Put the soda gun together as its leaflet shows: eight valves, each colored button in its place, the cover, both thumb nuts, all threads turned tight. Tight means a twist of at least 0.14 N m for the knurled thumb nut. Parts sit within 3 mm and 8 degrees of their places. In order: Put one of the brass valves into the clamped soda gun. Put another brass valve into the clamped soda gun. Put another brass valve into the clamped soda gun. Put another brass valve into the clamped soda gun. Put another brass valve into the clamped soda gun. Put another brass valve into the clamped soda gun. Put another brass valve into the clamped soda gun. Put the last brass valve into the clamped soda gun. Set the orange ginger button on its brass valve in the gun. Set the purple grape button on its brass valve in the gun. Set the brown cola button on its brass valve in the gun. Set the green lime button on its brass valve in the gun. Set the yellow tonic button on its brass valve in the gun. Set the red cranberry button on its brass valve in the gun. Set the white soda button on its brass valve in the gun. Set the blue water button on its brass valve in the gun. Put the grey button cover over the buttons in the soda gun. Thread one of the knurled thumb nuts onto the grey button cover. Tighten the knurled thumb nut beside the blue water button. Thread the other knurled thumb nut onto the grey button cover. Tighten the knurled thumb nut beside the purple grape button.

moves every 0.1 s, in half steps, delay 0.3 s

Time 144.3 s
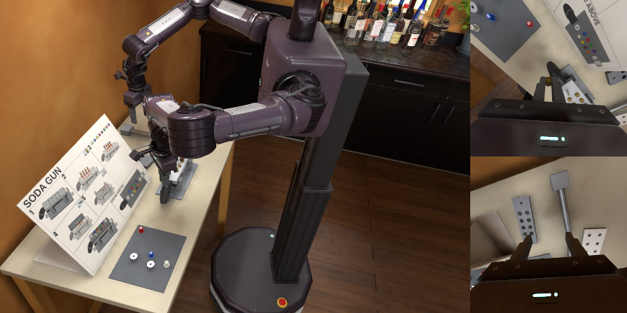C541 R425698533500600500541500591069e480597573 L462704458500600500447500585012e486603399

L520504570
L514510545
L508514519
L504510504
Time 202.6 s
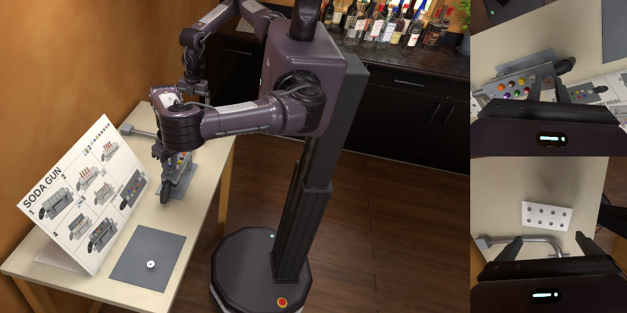C541 R474698555500600500597500477110e514604611 L462707470500600500459500409026e483613404

hold
hold
L502498498500548502500e497484506
L502498498500594502500
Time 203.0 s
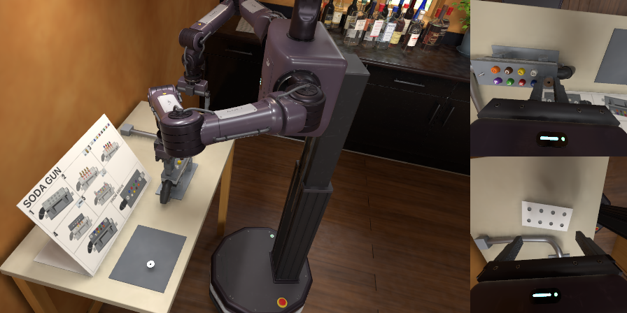C541 R474698555500600500597500477110e514604611 L462707470501600500477500403020e483614404

L502498498500606500500
L502498498500608500500e495474508
L502498498500610500500
L502498498500608500500
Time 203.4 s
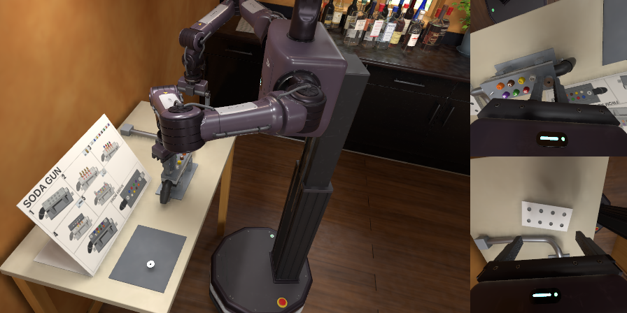C541 R474698555500600500597500477110e514604611 L462707470500600500436500423019e483611405

L502498498500608500500e497472512
L502498498500608500500
L502498498500608500500
L502498498500610500500e498470518
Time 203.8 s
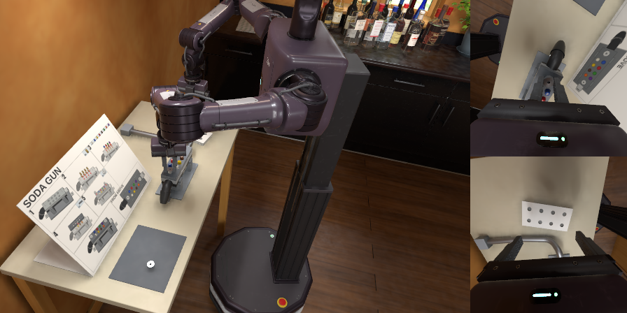C541 R474698555500600500597500477110e514603611 L462707470500600500400500496019e482606407

L502498498500610500500
L502498498500608500500
L500498498500608500500e500468522
L500498498500610500500
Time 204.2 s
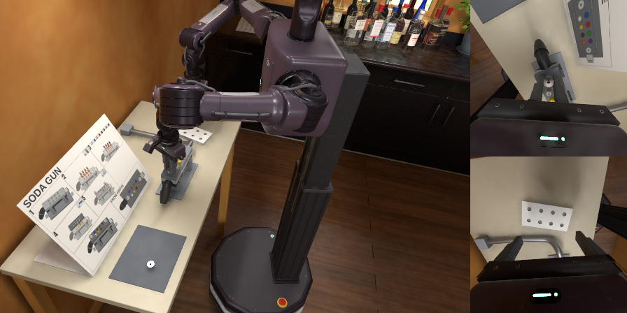C541 R474698555500600500597500477110e514604611 L462707470500600500431500572019e482600410

L500498498500610502500
L500498498500608502500
L500498498500608500500e501488510
L500496498500608500500e500502500
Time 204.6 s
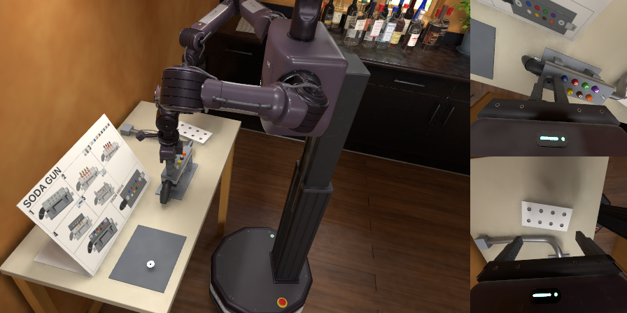C541 R474698555500600500597500477110e514604611 L462707470500600500517500598019e482591415

L500496498500608500500e500500498
L500496500502608500500e500500500
L500496500502608500500e500500498
L502496500500608500500e500498500
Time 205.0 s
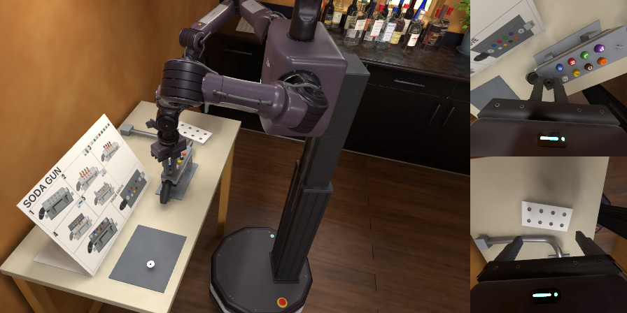C541 R474698555500600500597500477110e514604611 L462707470500600499585500553019e482590416

L502496500500610500500e500500498
L502496500500610500500e500498500
L502496500500608500500e498502502
L502496500500600500510
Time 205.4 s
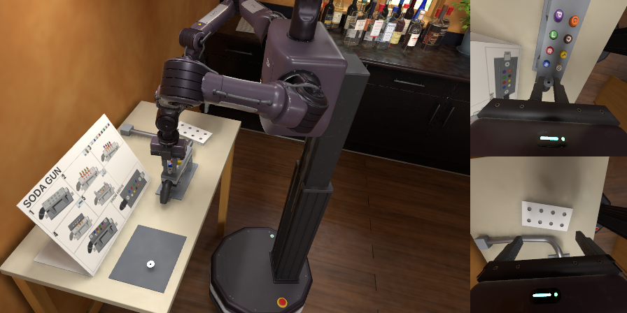C541 R474698555500600500597500477110e514604611 L462707470500600500596500473019e482590416

L502496500502562500507
L502496500500522500500
hold
hold
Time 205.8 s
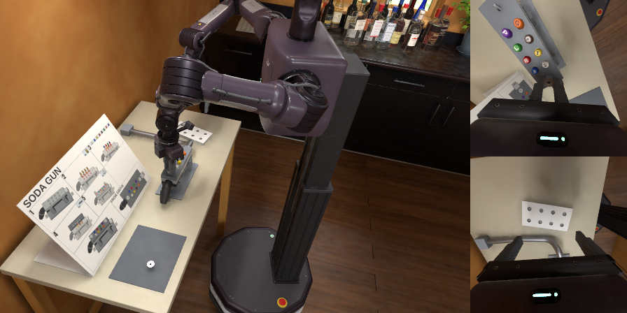C541 R474698555500600500597500477110e514604611 L462707470500600500557500418019e483588417

L504500496
L504500496502492500500
L502500496502454500500
L502500498500412500500
